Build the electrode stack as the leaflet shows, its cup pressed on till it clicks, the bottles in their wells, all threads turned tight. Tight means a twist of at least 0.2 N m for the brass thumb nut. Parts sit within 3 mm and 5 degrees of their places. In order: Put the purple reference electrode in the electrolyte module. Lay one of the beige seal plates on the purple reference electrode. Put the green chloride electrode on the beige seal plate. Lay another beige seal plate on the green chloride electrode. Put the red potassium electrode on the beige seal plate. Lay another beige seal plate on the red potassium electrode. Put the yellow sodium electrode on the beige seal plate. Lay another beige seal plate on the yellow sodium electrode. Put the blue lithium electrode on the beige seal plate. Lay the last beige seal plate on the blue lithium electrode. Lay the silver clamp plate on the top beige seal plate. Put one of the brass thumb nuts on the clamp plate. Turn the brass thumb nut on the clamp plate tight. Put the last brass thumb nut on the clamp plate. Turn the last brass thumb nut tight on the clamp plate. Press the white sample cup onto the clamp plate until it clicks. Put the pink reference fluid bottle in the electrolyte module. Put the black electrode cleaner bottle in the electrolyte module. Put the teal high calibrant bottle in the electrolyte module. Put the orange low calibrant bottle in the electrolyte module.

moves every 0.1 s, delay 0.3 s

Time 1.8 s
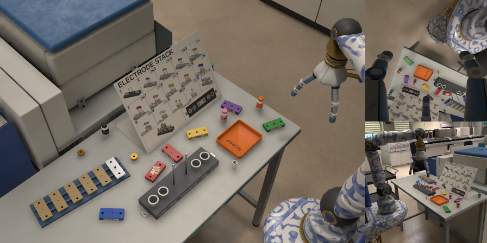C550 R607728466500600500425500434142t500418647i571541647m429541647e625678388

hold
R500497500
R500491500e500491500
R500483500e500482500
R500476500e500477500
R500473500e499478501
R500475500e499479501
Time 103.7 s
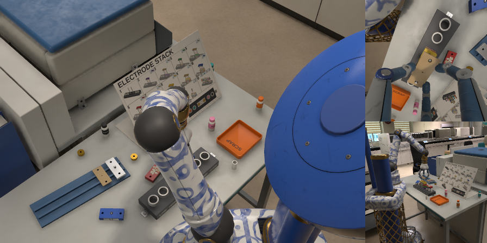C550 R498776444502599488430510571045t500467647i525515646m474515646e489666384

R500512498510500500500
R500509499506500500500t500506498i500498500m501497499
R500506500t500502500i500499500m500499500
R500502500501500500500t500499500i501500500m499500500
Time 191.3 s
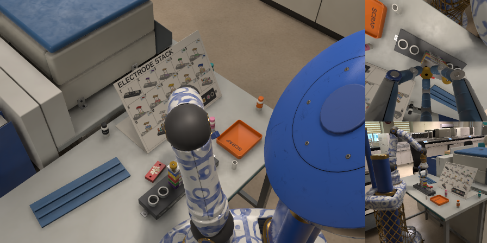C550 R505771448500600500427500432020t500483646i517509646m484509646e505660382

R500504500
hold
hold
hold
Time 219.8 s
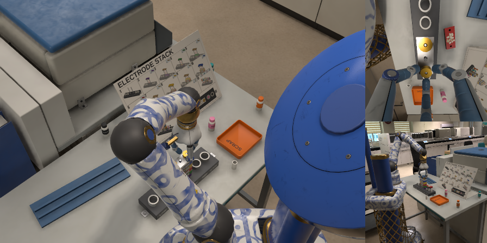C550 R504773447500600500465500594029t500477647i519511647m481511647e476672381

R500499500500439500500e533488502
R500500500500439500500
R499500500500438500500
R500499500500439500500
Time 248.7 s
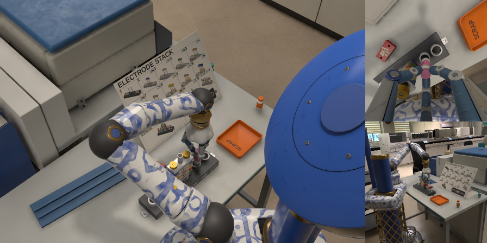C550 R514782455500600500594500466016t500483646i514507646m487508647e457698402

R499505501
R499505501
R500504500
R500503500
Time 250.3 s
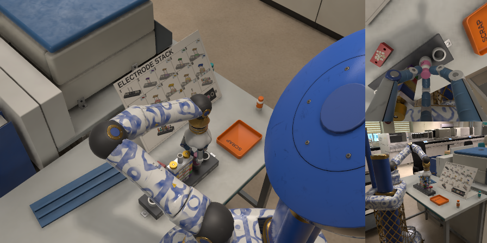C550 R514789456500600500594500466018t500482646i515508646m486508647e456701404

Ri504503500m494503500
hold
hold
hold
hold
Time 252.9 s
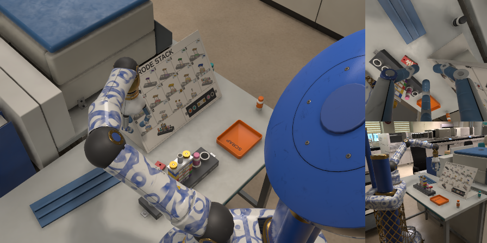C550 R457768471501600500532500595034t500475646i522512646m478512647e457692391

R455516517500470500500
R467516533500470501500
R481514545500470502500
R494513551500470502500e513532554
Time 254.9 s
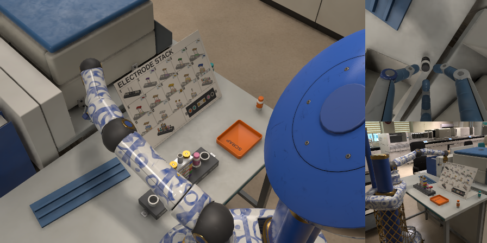C550 R427791495500600500432500574034t500475646i522512646m478512647e459719422

hold
hold
Rt500504500i496498500m504498500
hold
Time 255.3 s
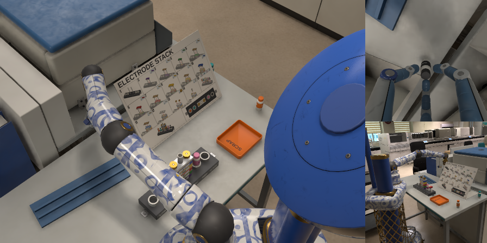C550 R427797495500600500432500574034t500475646i522512646m478512647e459722421

Rt500504500i496498500m504498500
Rt500504500i496498500m504498500
Rt500504500i496498500m504498500
Rt500504500i496498500m504497500
Rt500504500i496498500m505497500
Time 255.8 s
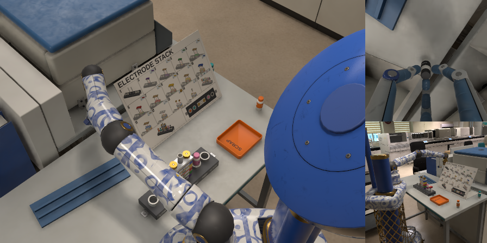C550 R427796495500600500432500574026t500479646i518511646m482510647e459721421

Rt500499500i498499500m501500500
Rt500503499i496498498m505497498
Rt500506497i492495496m509495495
Rt500509496i490494494m512493493
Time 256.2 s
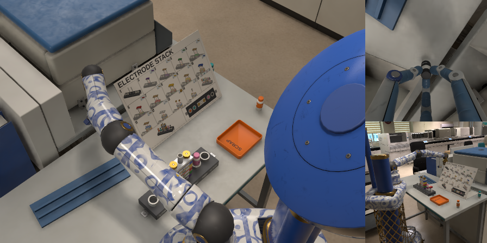C550 R427796495500600500432500574018t500483647i515509647m486508648e459721421

Ri490494494
Rm510494494
Rt500507497i492496496m508495496
Rt500505498i494497497m507496497
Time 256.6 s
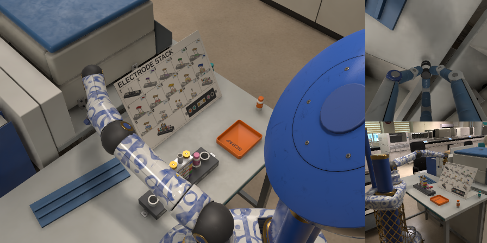C550 R427796495500600500432500574016t500483646i514508646m487508646e459721421

hold
Ri494496497m507496496
R499494497500501500500
R498484492500502500500
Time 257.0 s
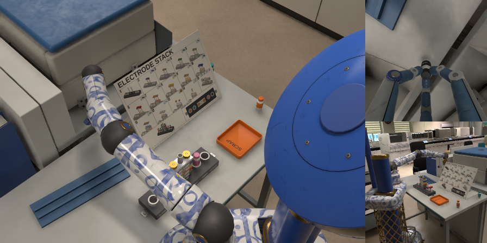C550 R427796495500600500432500574016t500483646i514508646m486508647e459721421

R498475481500508500500
R500472467500520500500e485471463
R504472457500529500500
R510473454500532499500t500507497i492495496m508495496
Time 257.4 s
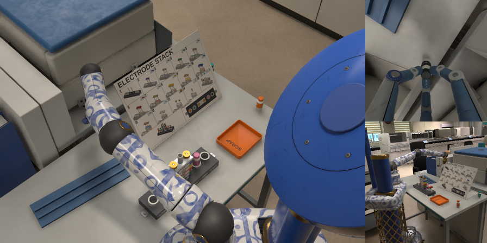C550 R426792493500600500434500575016t500483646i514508646m486508646e458719420

R522475460499532499500t500508496i491495495m509494495
R534477467499532499500i490494495m510494495
R543480478499532499500e504477473
R549484488499532499500
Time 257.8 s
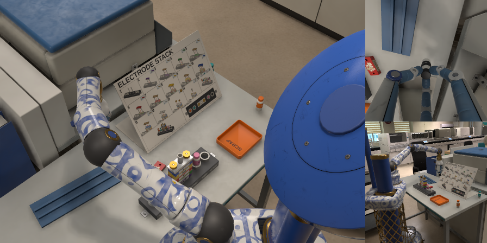C550 R429781476499600501469499595016t500483646i514508646m486508646e453705402

R552487496499532499500
R554489501499532499500
R554491504499532499500e505496506
R554493507500532499500
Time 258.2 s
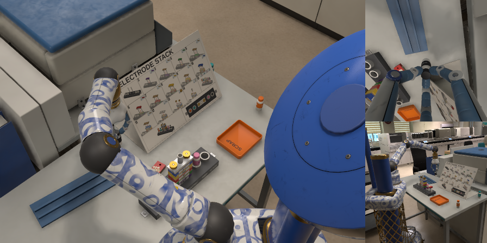C550 R447773468499600501514500599016t500484646i514508646m487508646e455694389

R553494508500532499500t500506497i492495496m508495495
R554494508500532499500t500507497i491495496m509494495
R554495508499532499500t500508497m510494495e506504520
R554497508500532499500i491494495e506506522
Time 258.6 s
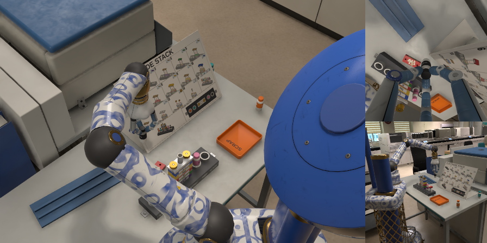C550 R469770470499600501557500582016t500484646i514508646m486508646e458691391

R553498506500532499500e507506523
R553499504500531499500e509505524
R553503499500531499500e509506523
R552507492500531499500e508506520
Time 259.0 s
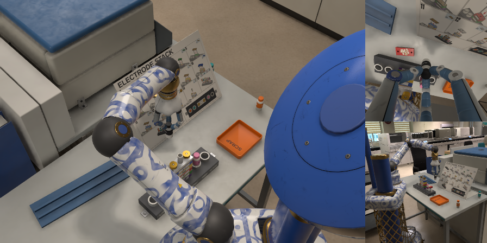C550 R492768474500600500588500548016t500484646i514508646m487508646e461691399

R544513482500531500500e504507514
R534520472500531500500
R521524472500525499500
R510522479500514499500
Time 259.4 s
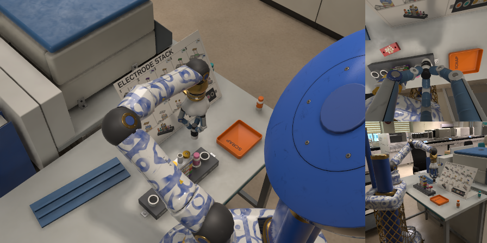C550 R514770473500600500600500504016t500484646i514508646m487508646e465693408

R503516489500505499500
hold
R500502499t500507497i492496496m508494496
Rt500506497i494496497m506495497
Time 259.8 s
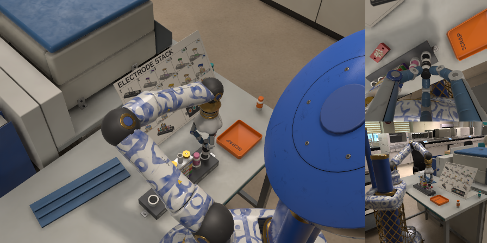C550 R522780463499600500597501475016t500484646i514508646m487508646e464696410

hold
R499500501
R499502502
R498504503
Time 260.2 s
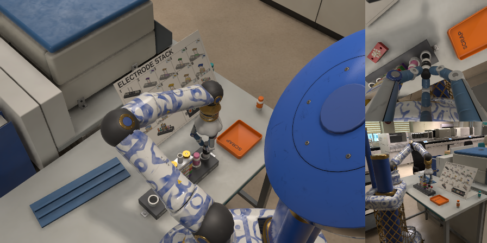C550 R522781462500600500597500475016t500483646i514508646m486507646e463697410

R498504504
R499504503
R499504503
R499504502
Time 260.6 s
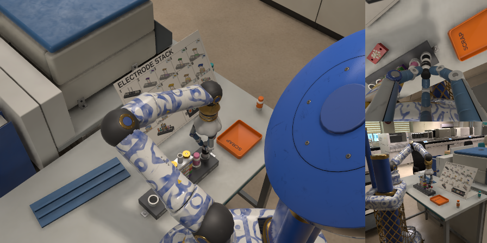C550 R521782463500600500597500475016t500483646i514508646m486507646e463697411

R499504502
R500504501
R500504500
R500504500
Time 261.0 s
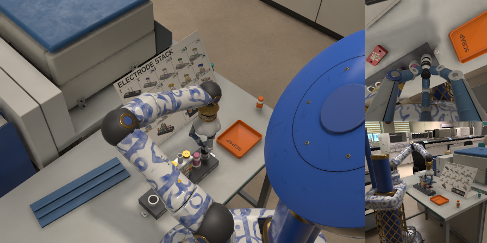C550 R521784464500600500597500475016t500483646i514508646m486507646e463698412

R500504500
R500505500
R500505499e499505503
R500505500
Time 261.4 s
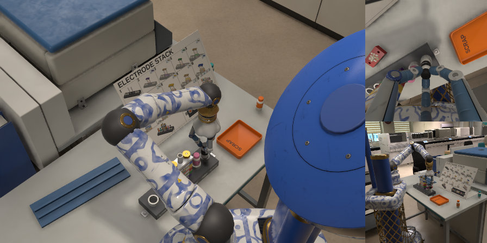C550 R521786465500600500597500475016t500483646i514508646m486507646e463699412

R500505500
R500504500t500503499i497498499m503498499
Rt500501500i499500500m501500500
Rt500499500i501500500m499500500
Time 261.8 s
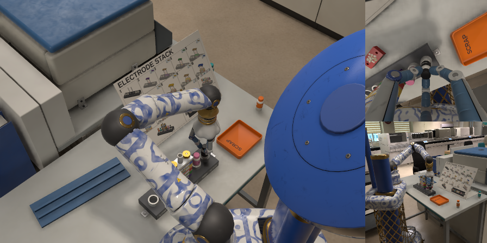C550 R521788465500600500597500475016t500483646i514508646m486507646e463700413

Rt500498500i501501500m499501500
Rt500498499i502501499m498501499
Rt500497499i502501499m498501499
Rt500496500i504502500m495503500
Ri504502501
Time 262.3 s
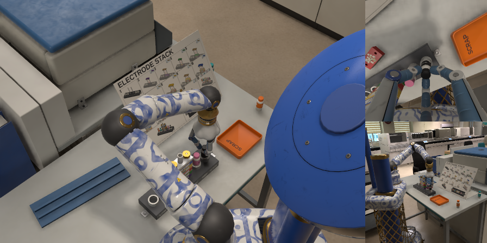C550 R521789465500600500597500475020t500481647i515509647m484508647e463701414

hold
Rm499501500
hold
hold
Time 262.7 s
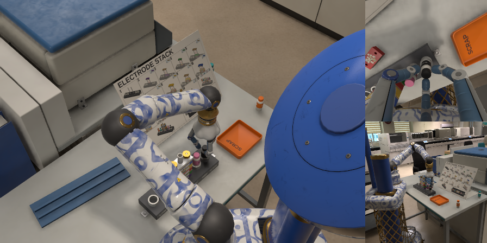C550 R521789465500600500597500475029t500477646i519511647m480511647e463701414

R500488500t500498500i502501500m499501500
R497476503
R487474515500497500500m499501500
R476481528500494500500e498502499
R469497534500492500500e496511506
R469510533500493500500e497515510
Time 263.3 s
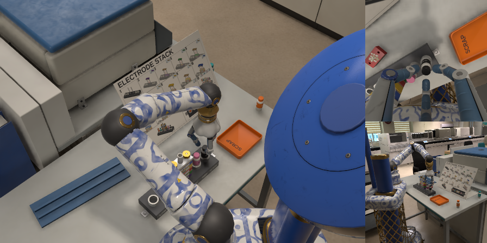C550 R520784465500600501597500475032t500476646i521512647m479512647e463699412

R476515526500495501500e498514510
R483513518501497501500
R491507509
hold
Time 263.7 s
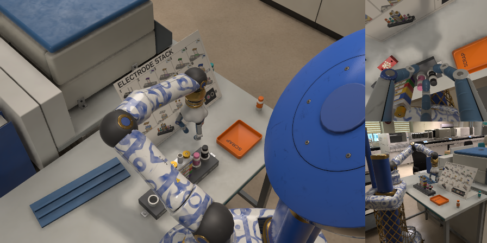C550 R509781477500600500599499484033t500475646i521512647m479512647e462702413

hold
hold
B499499500
B496497500
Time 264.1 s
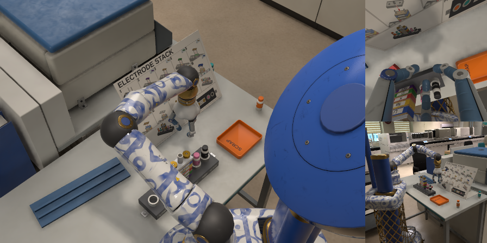C550 R504785482500600500599500487033t500475646i521512647m479512647e461705415

B492493500
B488490500
B484486500
B480483500
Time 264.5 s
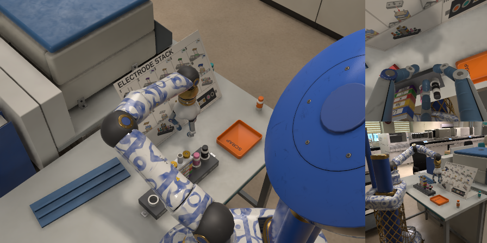C550 R505785483500600501599500487033t500475646i521512647m479512647e462705416

B476480500
B472477500
B469474501
B467472501
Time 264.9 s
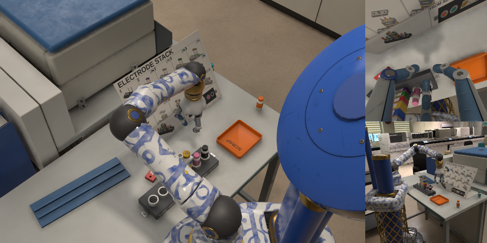C550 R511785489500600501599500487033t500475646i521512647m479512647e468705422

B466471500
R500500500 B464469500
B462468500
B462468500
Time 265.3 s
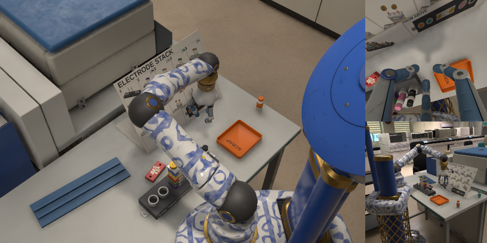C550 R522785500500600501599500487033t500475646i521512647m479512647e480705433

B462468500
B463469501
B464470501
B465471500
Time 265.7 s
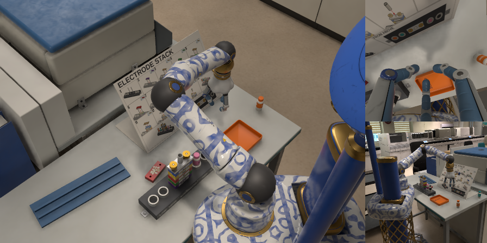C550 R537785515500600501599501487033t500475646i521512647m479512647e494705448

B467472500
B470474500
B473477500
B476480500
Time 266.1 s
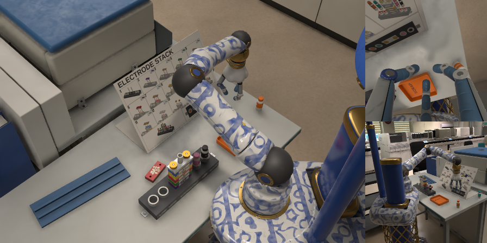C550 R551785528500600501599501487033t500475646i521512647m479512647e508705461

B480483500
B484486500
B488490501
B492493501
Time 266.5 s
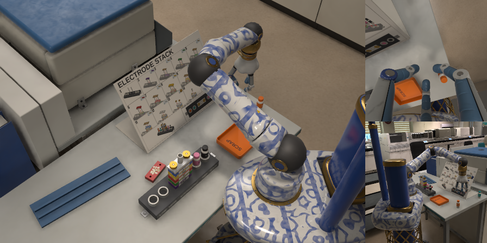C550 R561785539500600501599501487033t500475646i521512647m479512647e519705472

hold
hold
hold
hold
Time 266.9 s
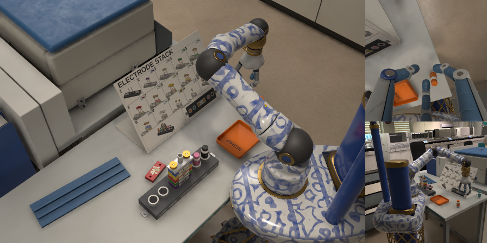C550 R566785544499600501599501487033t500475646i521512647m479512647e523705477

hold
R496488506500499500500
R492478514500498500500
R486476529500496500500
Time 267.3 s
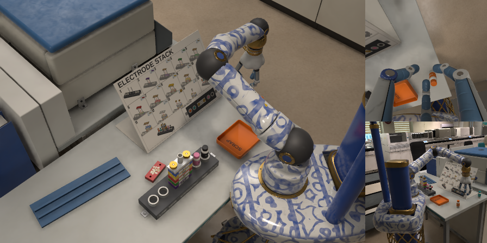C550 R566785544500600501599501487033t500475646i521512647m479512647e524705477

R481482542500493500500
R477490550500492500500e517516529
R476497551500492500500e519522533
R469503546500492500500e519523530
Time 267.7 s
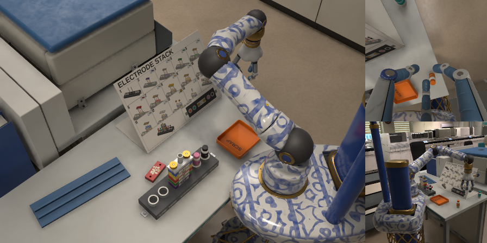C550 R563778550500600501600500490033t500475646i521512647m479512647e526703479

R462508540501492501500e517523525
R454513529501492501500
R453517520501492501500
R463519512501495501500
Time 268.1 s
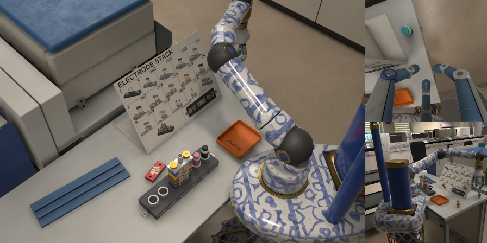C550 R552775570501600499600499502033t500475646i521512647m479513647e533711492

R477519506501497502500
R490512502
R497505501501500501500
hold
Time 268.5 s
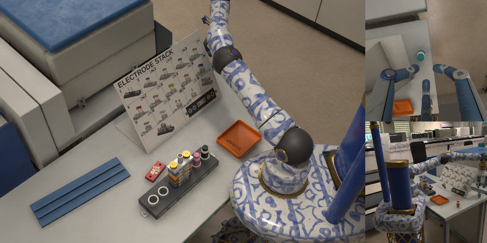C550 R534782579502600499599499512033t500475646i522512647m479512647e538721499

R500500500
R500501499
R498508499
R496517498
